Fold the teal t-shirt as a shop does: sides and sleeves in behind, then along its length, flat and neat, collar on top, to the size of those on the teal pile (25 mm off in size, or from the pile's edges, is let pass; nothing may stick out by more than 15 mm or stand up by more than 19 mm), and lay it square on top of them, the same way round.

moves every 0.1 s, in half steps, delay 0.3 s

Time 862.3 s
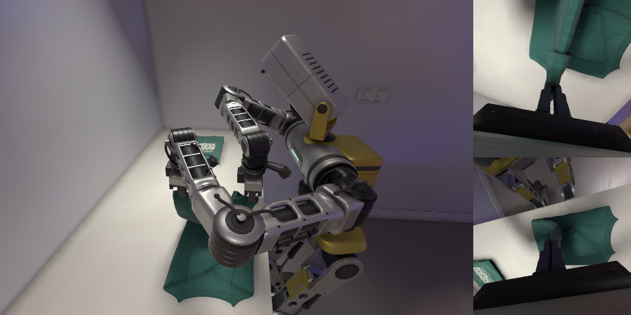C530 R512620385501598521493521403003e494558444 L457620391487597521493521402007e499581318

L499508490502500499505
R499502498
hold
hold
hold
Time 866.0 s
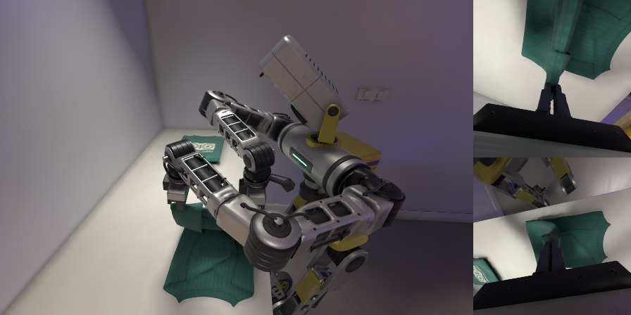C530 R513622379501598522497522403003e480558431 L458621383486596522497522402007e516582320

R491500519502510499500 L493500535500510500500 B500500521
R493500519502508499500 L493500535500508500500 B500500520
R492500517500508500500 L493500535500508500500 B500500519
R492500517500508500500 L493500533500508500500 B500500518
R492500517500508500500 L494500531500508500500 B500500516
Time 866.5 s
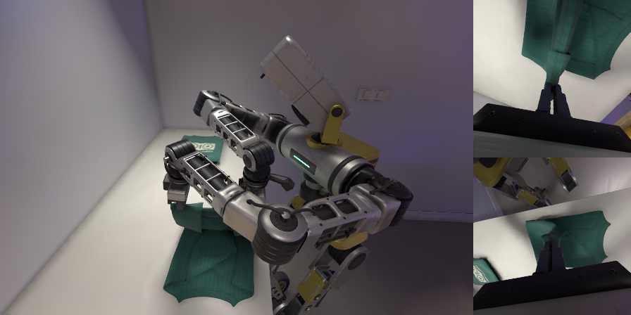C530 R513621380501597522496522403003e476557429 L458622383486596522496522403007e519582324

R494500516500506500500 L494500529501506502500 B500500515
R494500514500506500500 L495498526501506502500 B500500513
R495500512500506500500 L496500524500506500500 B500500511
R495500512500506500500 L496500522500506500500e491492521 B500500510
R495500512500504500500 L495500520500504500500 B500500508
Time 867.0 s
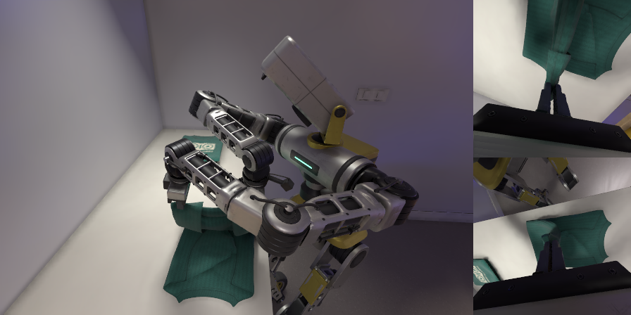C530 R513622380501598522496522403003e473557428 L458621384485596523495522403007e521582327

R496500509500504500500 L496500516500504500500 B500500506
R498500507 L497500513 B500500504
R497500505500502500500 L499500511500502500500
R497500505500502500500 L498498507500502500500
L497500505
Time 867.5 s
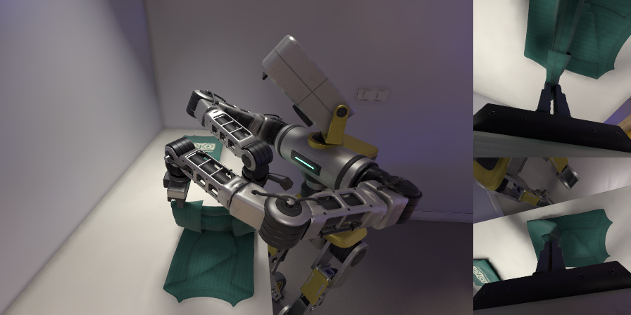C530 R512622381501598522494522403003e472557428 L457622386486596523494522403007e522581330

L499500504
hold
hold
hold
hold
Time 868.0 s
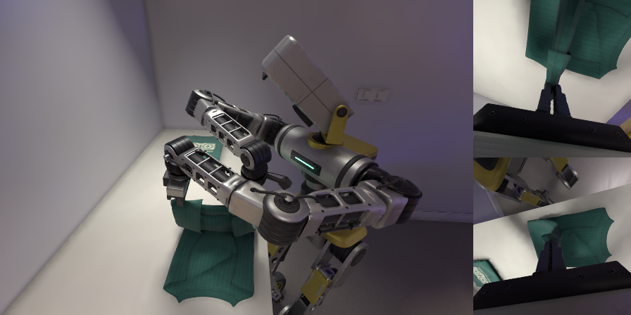C530 R512622382502598522493522403003e471557429 L457622387486596523493522403007e521581332

Le503490497
Le504468499
Le506452500
Le507448504
Le508448508
Le510450512
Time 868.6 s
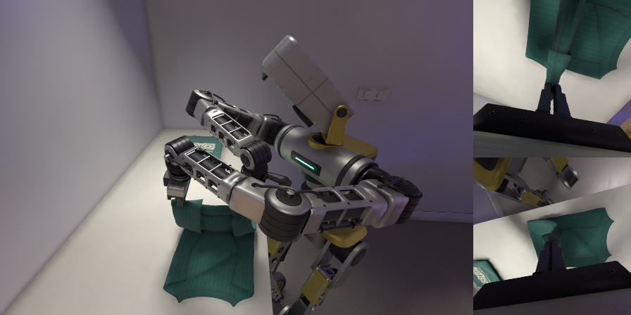C530 R512621382502598522493522403003e471557429 L457622387486596523493522403007e522575332

Le511450516
Le510452522
Le511454524
R499502496 L499502496e509470516
R499508490504502501500 L499506490504502499500e506490498
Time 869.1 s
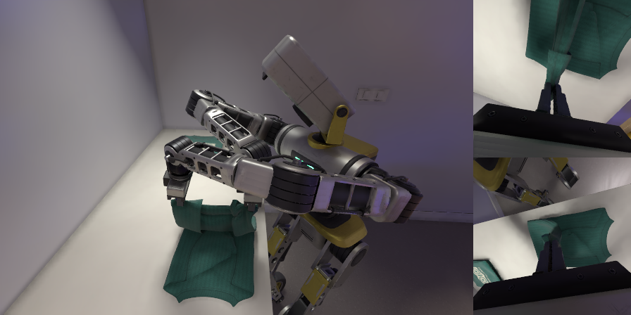C530 R512622382502598522493522403003e471557429 L457622387486596523493522403007e525562335

R499512482506502500500 L499512482506504500500
R497516476508502500500 L499516473508502500500
R497520474508500500500 L499522473508500500500
R498524471508500500500 L498524469508500500500
R499528467510500499500 L497528468510500499500
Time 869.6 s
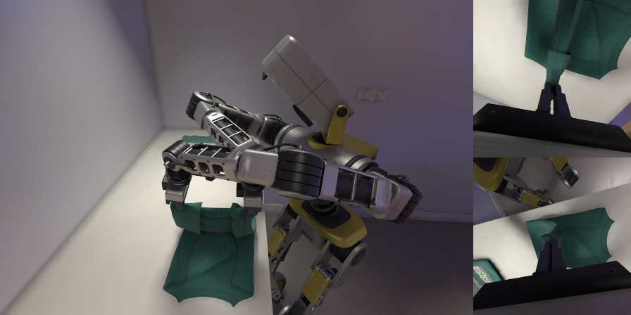C530 R511624378502596527492527404003e472558424 L457624383487595528492527404007e526560334

R498532465510500499500 L498532463512500499500
R496536464512500499500 L498536463512500499500
R496540464512500499500 L496540464512500499500
R497542466512500499500 L497542466512500499500e505536472
R497544468513500501500 L497544466514500498500e505538474
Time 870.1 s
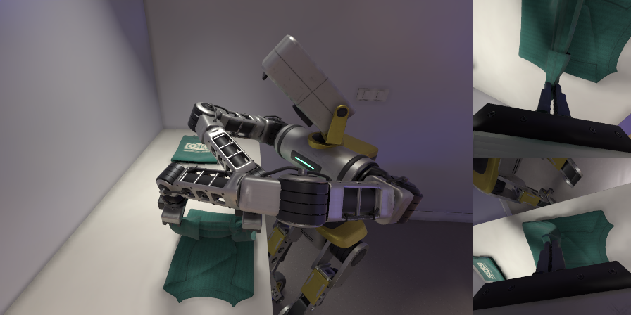C530 R511632369503593535493536407003e476564412 L456632375488592536492535407007e527567324

R498548469513500501500 L497548468514500498505e506544476
R498550471515500500500 L498550469515500500500e505538480
R499548475514500498500 L499550475515500500500e503532487
R498548480512500499500 L498548478512498499500e498532494
R499548482512500499500 L499548482512500499500e499532498
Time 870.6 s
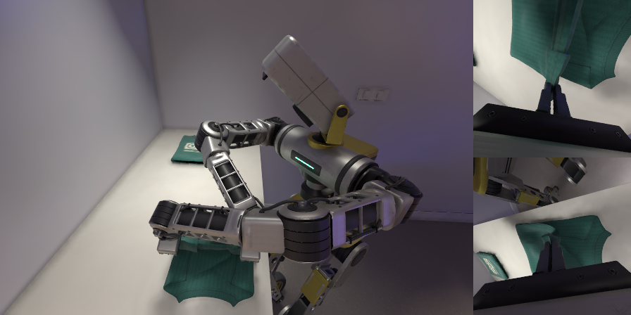C530 R510644361504588547493547412003e483575399 L455644366489587548493547412007e528578318

R500546484512500499500 L498546484512500499500e498536501
R499544488511500501500 L499542488512500499500e496538501
R498540492511498501500 L500540492510500499500e499540502
R500536494508498500500 L500538494510500499500e499536504
R501532496508500500500 L499532496508500500500e500530506
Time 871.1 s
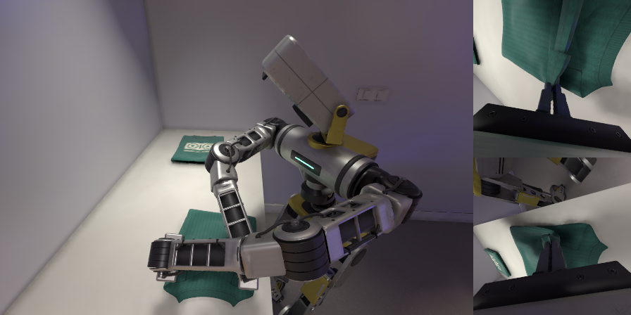C530 R510658356505581558493559419003e491587390 L455658361490581558493558419006e527587317

R501528496506500500500e517550493 L499528498508500500500e498528509
R499524498506500498500e509560504 L499524498506500500500
R498518501e505546503 L499516498504500501500
R498508501502500501500e505522503
R500502500
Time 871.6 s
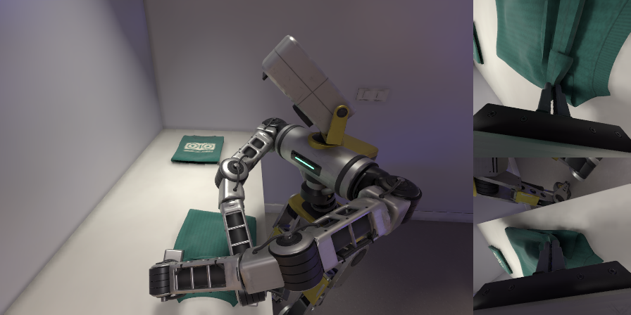C530 R510666355505577564494564423003e497599388 L455666360490576564494564423006e527596319

hold
hold
hold
hold
R499498504496500499511 L501500504496500499510
R500494508491500498521 L502498506493500498518
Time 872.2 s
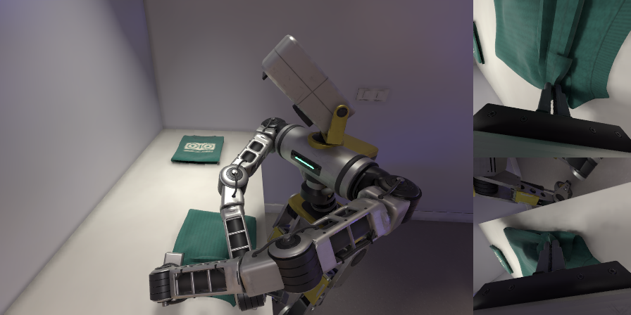C530 R510666355505577564494564424003e497602388 L455666360490576564493564424006e527597319

R501494510490502501500 L500496508491500498500e502490499
R500494508492502500510 L500494506490500501510e503490495
R500494508492500500500 L500492506490500501500
R502494508490500501508 L500492508490500501508
R502494508490500501500 L500494508490500501500
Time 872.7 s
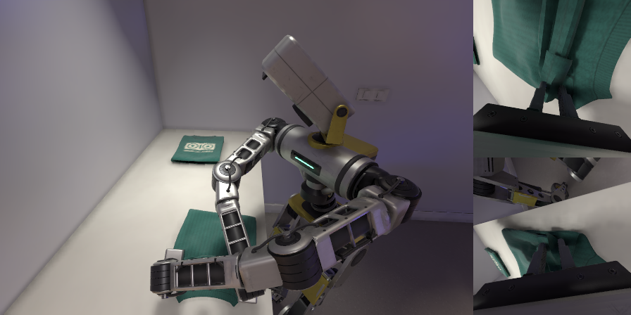C530 R510665357505581559493559420034e491600392 L455665361490580560494559420034e527595319

R499494504492500500500 L501496504492500500500e503494497
R499496498492500500500 L499498498492500500500e503498497
R499498490492500500500 L499498490492500500500e501498498
R498498484490500501500 L498496484490500501500e503492497
R498496480488500501500 L498496480488500501500e505490495
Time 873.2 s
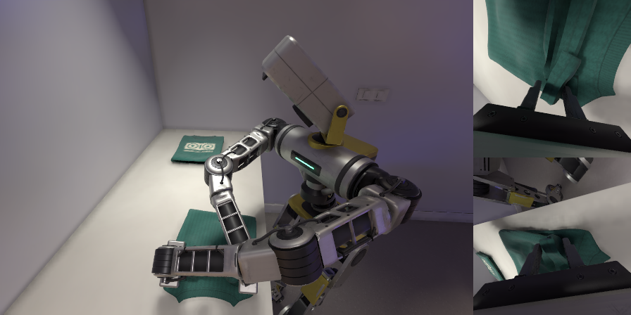C530 R510664358504585552493552415042e486597396 L455664362490584553494552415042e527592318

R499496475485500500500 L497496476484500502500e499486498
R497494474484500500500 L499494473484500500500e503484497
R497494474482500501500 L499494473484500500500
R499494473482500501500 L499496473482500501500
R499494473484500502500 L497494476484500502500
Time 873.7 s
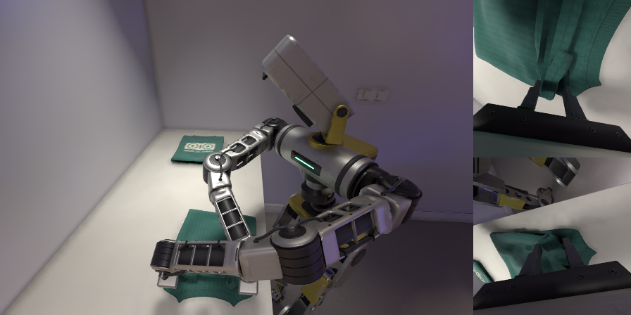C530 R509662352503592539493540408042e485595396 L455663356488591540493540409042e527588318

R498496478486500502500 L498496478486500502500
R499496482488500501500 L498496480488500501500
R498498486492500500500 L498496486492500500500
R500498492496500499500 L500498492496500499500
L499500498
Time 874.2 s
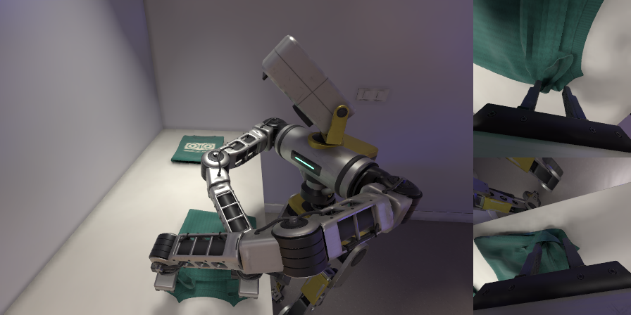C530 R509661346502596528492528404042e484593397 L454662350487595529493528404042e527584318

hold
hold
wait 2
R499504498496500501500 L501502496496502501500
R500508492492500502500 L499504490492502502500
R499508488492500502500 L498504486490500503500
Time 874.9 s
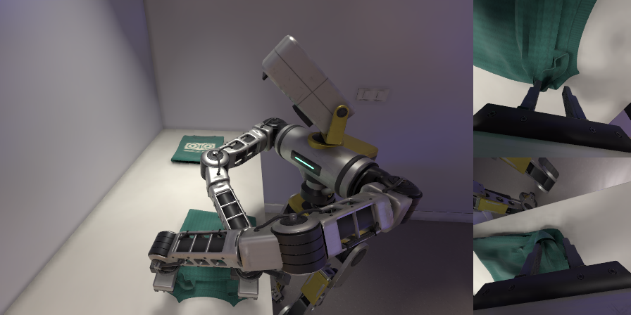C530 R509661345503597526492526404042e483593397 L454661350487596527493526404042e527584318

R500508484490500501500 L500506484490500501500
R498508480488500501500 L498508480488500501500
R497508476486500502500 L497510476488500501500
R498508471486500502500 L499508473486500502500
R498508469485500500500 L498508469485500500500
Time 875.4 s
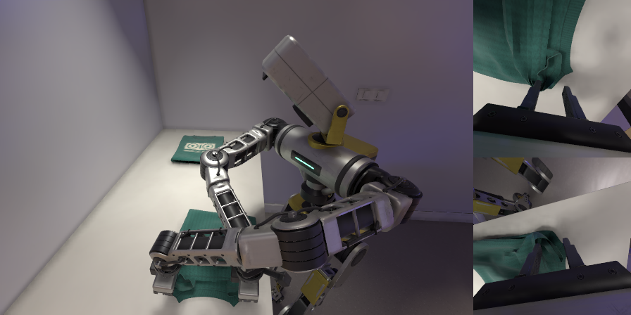C530 R509663342501598518492518402042e483594398 L454663346486597518492517402042e526582319

R497506468485500500500 L498506469485500500500
R498504469485500500500 L497504468486500502500e499502498
R498500471486500502500 L498500471486500502500e503502495
R497498476488500501500 L499498475488500501500e499500498
R498494480490500501500 L498494480490500501500e501498498
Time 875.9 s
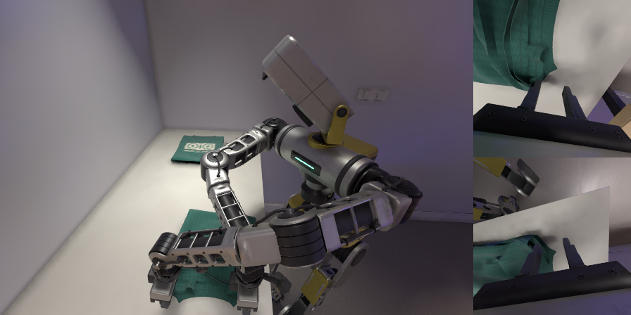C530 R508665333500600503492503400042e484595397 L453665337485599505491503400042e526582320

R500490484492500500500 L497490482492500500500e499500498
R500484485492500502500 L498484486494500500500e503494497
R499478490494500502500 L499480490494500502500
R498474494496500499500 L500474494
R499472496 L501470496496500499500
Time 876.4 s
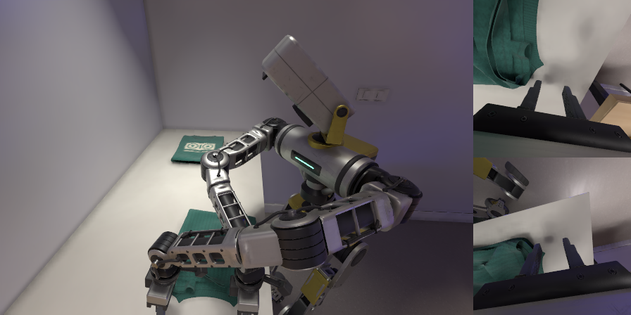C530 R507663328499600496492496400042e484594397 L453663333485599497491496400042e527582319

R499474496498500501500 L499472496
R499476498 L499478498
R500486500 L499488498
hold
hold
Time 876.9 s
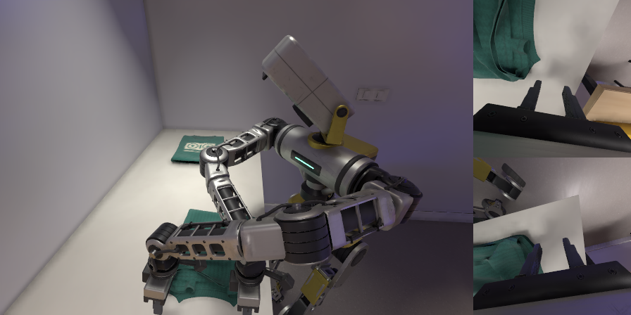C530 R507656327499600493492493401042e483590398 L453656331484599494491493401042e527577318

L501500502
hold
B499500499
B495500493
B487500482
B477501468
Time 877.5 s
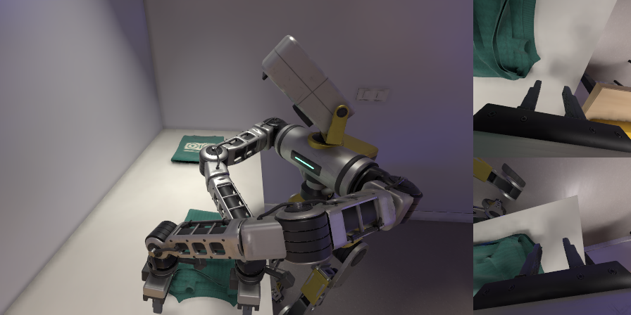C530 R507655327499600493492493401042e483590398 L453655331484599494491493401042e527577318

R501498502 L501498504 B468501455
B460502444
L499498502 B454503436
L499498502 B450503429
R501500502 B447503426
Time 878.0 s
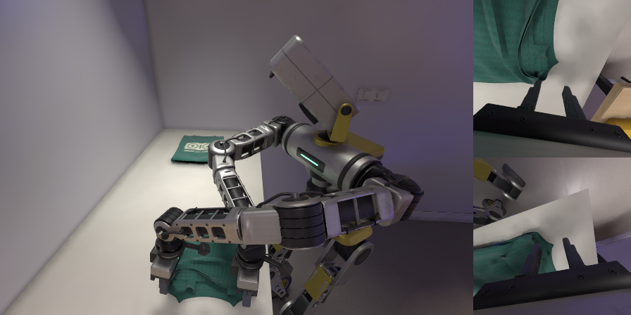C530 R509655340498600493481493402042e494590416 L455655350484599496480493402042e528577331

B446504424
R500500500 B447504426
B451504429
B455503436
B461502444
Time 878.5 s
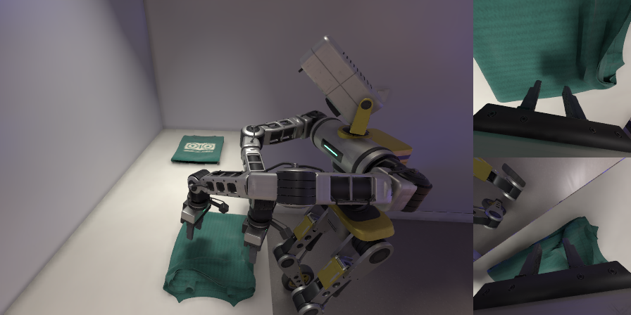C530 R518655371497600494456493411042e525590449 L469655396484599500455493411042e535577358

L499500498 B468501455
R499500498 B477501467
L499502496 B486500481
hold
R499500498 L497502497
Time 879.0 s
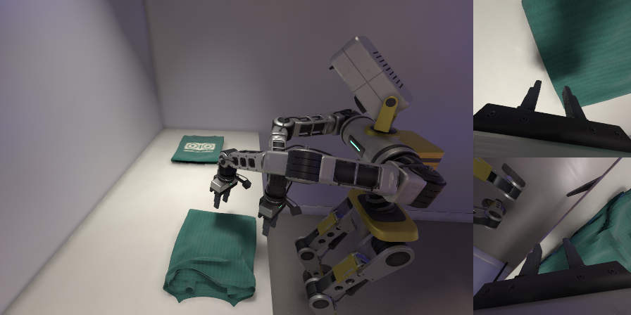C530 R531655393495600494438493422042e552590466 L488655427484599504437493422042e544577375

hold
L500500500
R500500500
hold
hold
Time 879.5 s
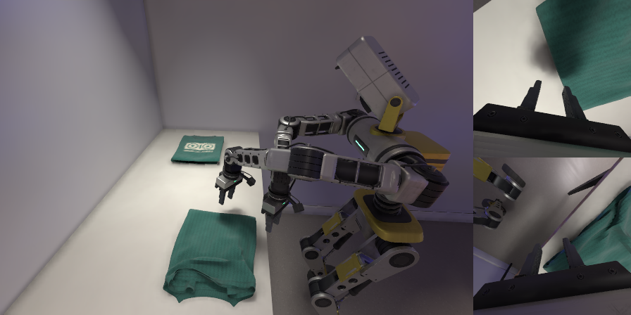C530 R533655394495600495436493423042e553590466 L490655429484599504436493424042e544577375

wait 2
R503500497498498499500
R509502489495496497500
R517506481488492495500
R527506472483488490500e500506506
R534506466476484488500e498506509
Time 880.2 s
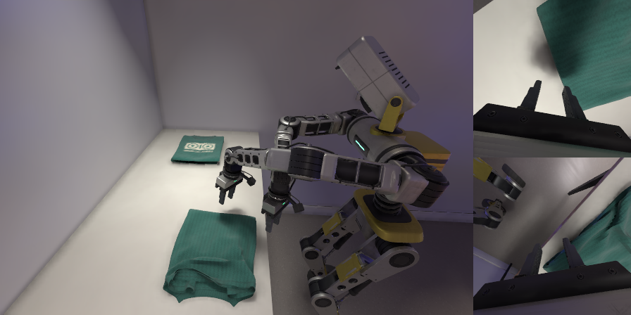C530 R533655394496600494437492423042e553591466 L490655429484599504436493424042e544577375

R542504457471482487500e499510511
R552500450465480485500e499518517
R559488444458478485500e499518517
R562480441454480484500e500522523
R564470438448482484500e501522525
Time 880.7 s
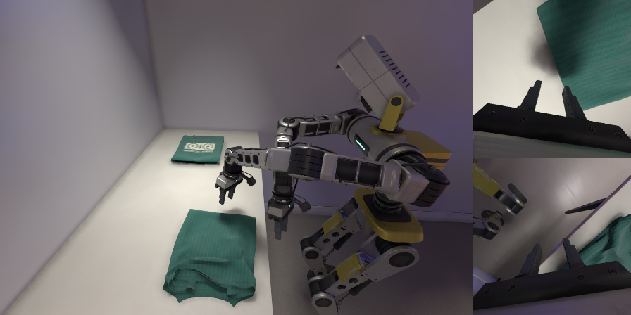C530 R544656383509595470448479417042e553594469 L490655429484599504436493424042e544577376

R564460438442484485500e501524527
R558448442440490488500e503530524
R551436446439496488500e504530528
R539426454437502489500e506534527
R525420464437510491500e508536527
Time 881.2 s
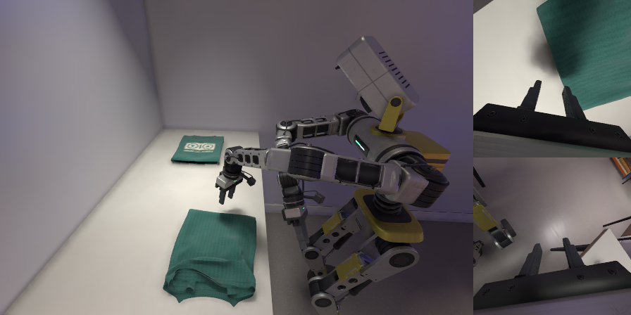C530 R559649368527572436456450425042e553600475 L490655429484599504436493424042e544577375

R509418473440520492500e509536531
R492420486445530495500e511536530
R477428498451536495500e513536532
R462440513459542495500e515538531
R449458525469548494500e515536531
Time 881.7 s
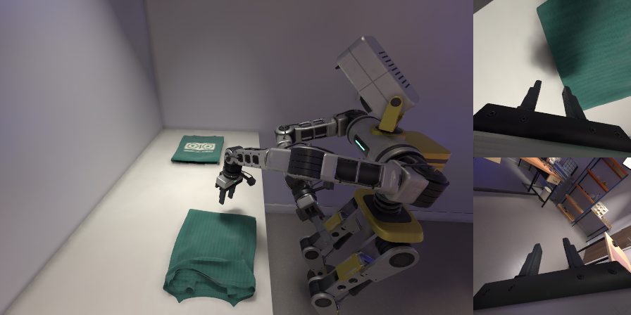C530 R565627358519520404445421473042e555608482 L490655429484599504436493424042e544577375

R442476537479552493500e517536531
R443494547490554494500e518534528
R443514556500554494500e519532530
R449532562510552491500e520530526
R457546568518550491500e519528524
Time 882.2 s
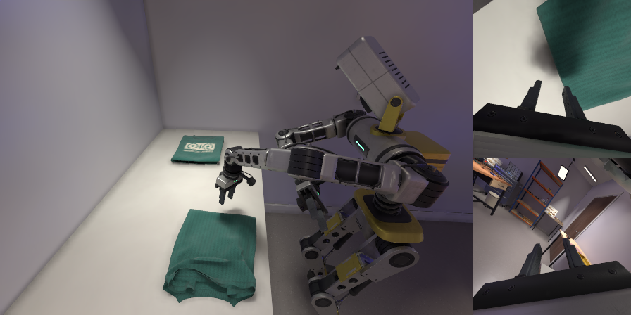C530 R553617365476495403440422519042e559617491 L490655429484599504436493424042e544577375

R469556573526546490500e519526524
R479562574530540489500e519524522
R490564574534532488500e518522520
R500564573536528488500e518520518
R507562571536522488500e517516516
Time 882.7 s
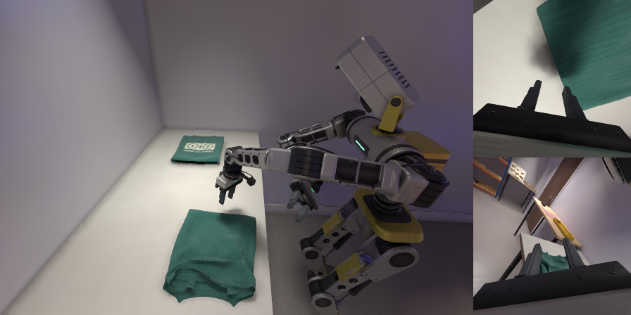C530 R543628382440512421445422530042e564624497 L490655429484599504436493424042e544577375

R514556565536518488500e515514515
R517550560534514488500e513512511
R517540551530510489500e511510509
R516534543524506491500e508508508
R514526535521504492500e506506507
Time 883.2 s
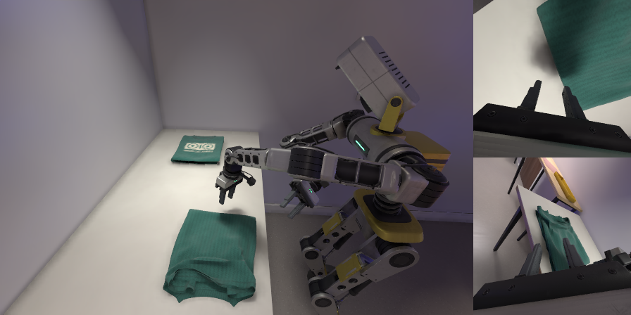C530 R545644401428542444441421516042e569628502 L490655429484599504436493424042e544577375

R513518525515504494500e505504503
R508510514510502497500e502502501
R504504505
hold
hold
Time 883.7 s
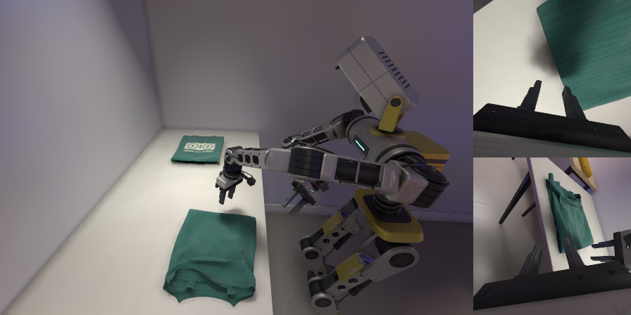C530 R549651411429557457436423504042e571630504 L490655429484599504436493424042e544577375

R500500500
hold
L499500496500502500513
L497498482499506498500
L496496464499510498512
L495496452498516499500
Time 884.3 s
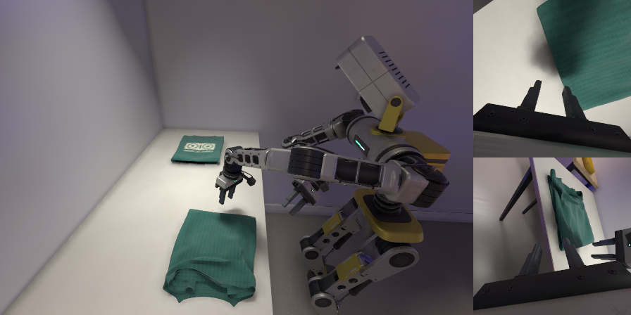C530 R549651411429557458436423503042e571630504 L490655428484599504435493425056e544577375

L493494444498520499506
L493496438497522497500
L492498434496526495506e503496458
L491500432496528495500
L491502432496530495506
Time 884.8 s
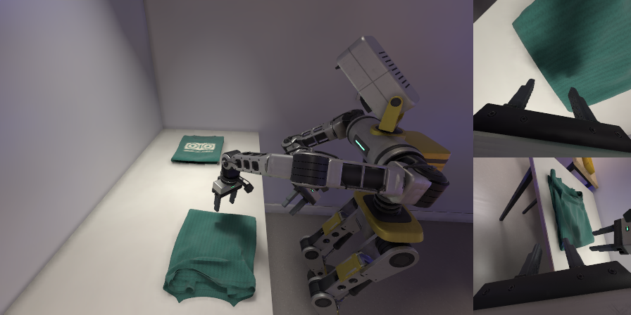C530 R549651411430557458436423503042e571630504 L489654414487599505423493437074e544577364

L494508433496532495500
L493510438495532495506
L492510442495532495500
L494514448495532495506
L496518455496532495500
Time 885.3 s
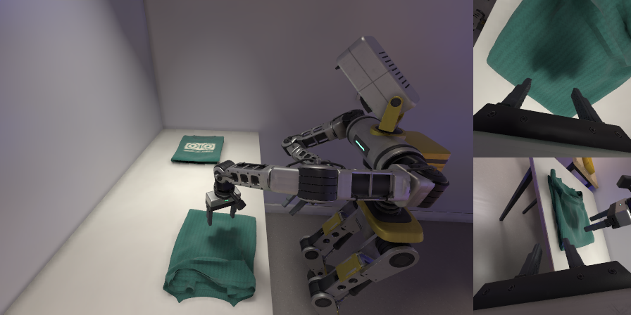C530 R549651411430557458436423503042e571630504 L486655397493600504408495462085e545578354

L496520464497530497507
L496522472497528497500e501510498
L498520478497526497506
L498520484497524497500
L498520486497520497506
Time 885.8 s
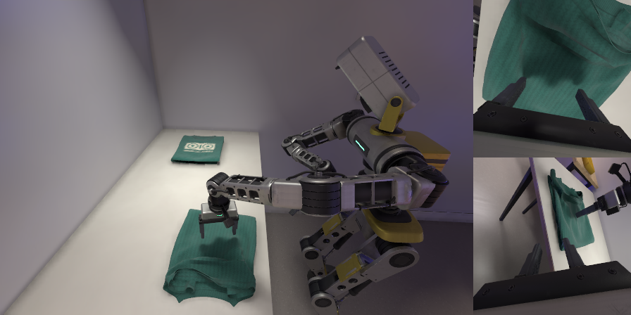C530 R549651411430557458436423503042e571630504 L485660387497600502401498487098e545583350

L500516492497516497500
L501512496498512499500
hold
L499502498
hold
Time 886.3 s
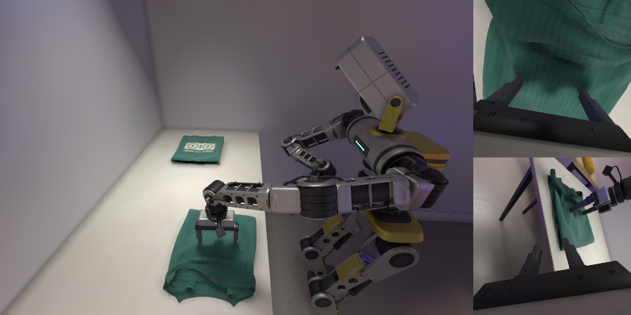C530 R549651411429557458436423503042e571630504 L485664384500600500400500504110e545586351

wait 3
L500502500
L500506500
L500506500
L500506500
L500506500
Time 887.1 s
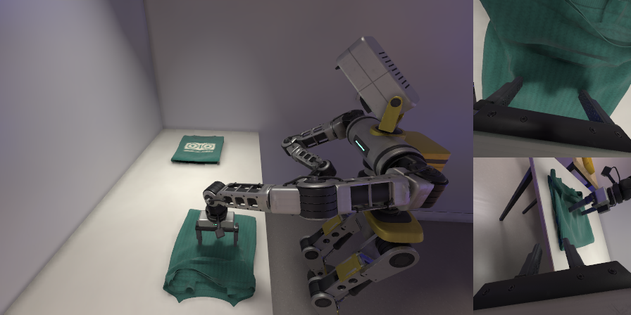C530 R549651411430557458436423503042e571630504 L485665383500600500400500505110e545587351

L500506500
L500506500
L500506500
L500506500
L500506500
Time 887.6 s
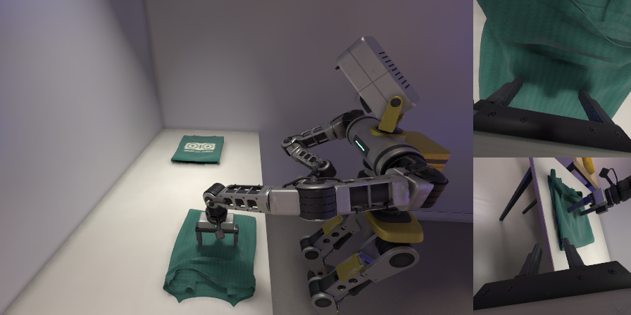C530 R549651411430557458436423503042e571630504 L485667383500600500400500505110e545588351

L500506500
L500506500
L500506500
L500506500
L500506500
